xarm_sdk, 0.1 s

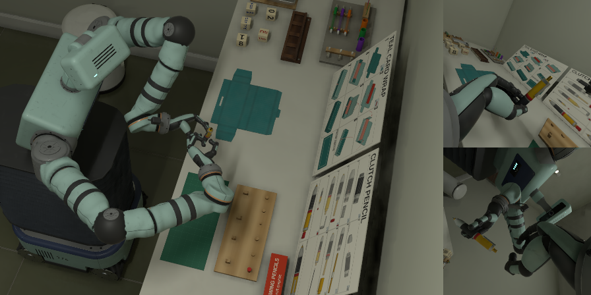R 536 -53 210, 11 99 -11, -96 13 23, 12, tips 14 22 91, 14 57 92, 5 36 62. L 518 3 119, 87 -41 -26, -43 -90 -1, 10, tips 12 -28 104, 18 -50 105, 3 -51 104. Base. Camera 791 -1051 1777, -11 52 -84, 97 24 2
right.set_servo_cartesian([536.0, -52.5, 209.7, 114.4, 75.1, -162.5])
right.set_gripper_position(126)
right.move_thumb(14.1, 22.0, 90.7)
right.move_index(14.4, 56.7, 91.8)
right.move_middle(5.1, 36.4, 62.0)
left.set_servo_cartesian([517.8, 3.4, 119.4, -178.9, -75.0, -26.4])
left.set_gripper_position(106)
left.move_thumb(11.9, -27.5, 104.2)
left.move_index(18.2, -49.7, 105.4)
left.move_middle(3.2, -50.6, 104.4)
base.move(0.0, 0.0, 0.0)

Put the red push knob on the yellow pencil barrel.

right.set_servo_cartesian([535.9, -52.5, 209.7, 114.4, 75.1, -162.5])
right.set_gripper_position(247)
right.move_thumb(14.6, 11.0, 100.8)
right.move_index(13.8, 70.9, 102.4)
right.move_middle(4.6, 40.9, 80.6)
left.set_servo_cartesian([517.9, 3.4, 119.4, -178.8, -75.0, -26.5])
left.set_gripper_position(0)
left.move_thumb(15.3, -49.6, 95.1)
left.move_index(17.0, -35.7, 100.1)
left.move_middle(3.7, -43.0, 100.7)
base.move(0.0, -0.1, 0.0)
